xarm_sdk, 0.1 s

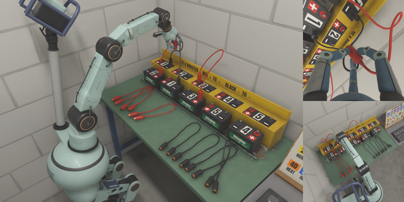R 655 56 342, 52 12 -84, 82 18 54, 22, tips 0 -19 146, 17 9 145, -16 9 145. Base. Camera -265 -962 949, 46 65 -61, 79 -61 -5
arm.set_servo_cartesian([654.7, 56.1, 342.4, 147.6, -0.5, 102.6])
arm.set_gripper_position(130)
arm.move_thumb(0.0, -19.0, 145.6)
arm.move_index(17.1, 8.9, 145.1)
arm.move_middle(-16.3, 8.6, 145.4)
base.move(0.0, 0.0, 0.0)

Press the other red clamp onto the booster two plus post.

arm.set_servo_cartesian([682.4, 62.6, 291.4, 147.0, -0.5, 102.6])
arm.set_gripper_position(43)
arm.move_thumb(0.0, 1.4, 134.8)
arm.move_index(-7.9, -5.1, 129.2)
arm.move_middle(7.9, -6.0, 128.5)
base.move(-0.2, -0.1, 0.0)
